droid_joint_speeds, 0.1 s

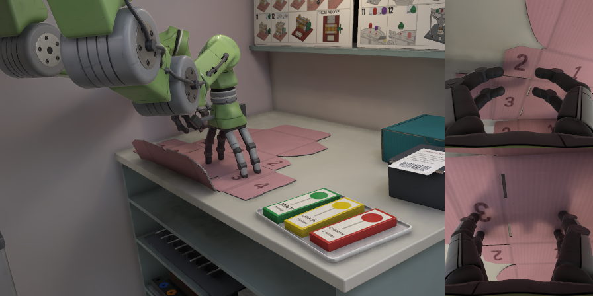R joints -41 19 30 48 139 121 89, 468 140 894, 0 0 -100, -2 100 0, 126, tips 19 -74 146, 18 74 146, -18 74 146, -18 -74 146. L joints 28 5 57 35 148 121 -144, 525 387 917, 6 -15 -99, 24 -96 16, 46, tips 18 31 131, 18 -31 131, -18 -31 131, -18 31 130. Torso joints 795. Base. Camera -109 -805 1273, 49 82 -29, 84 -53 -12

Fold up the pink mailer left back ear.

[0.00, 0.00, 0.00, 0.00, 0.00, 0.00, 0.00, 0.06, 0.000, 0.000, 0.000, 0.000, 0.000, 0.000, 0.000, 0.000, 0.000, 0.000, 0.000, 0.000, 0.02, 0.49, -0.39, -0.39, 0.10, -0.22, -0.68, 0.64, 0.000, 0.000, 0.000, 0.000, 0.000, 0.000, 0.000, 0.000, 0.000, 0.000, 0.000, 0.000, 0.000, 0.000, 0.000, 0.00]
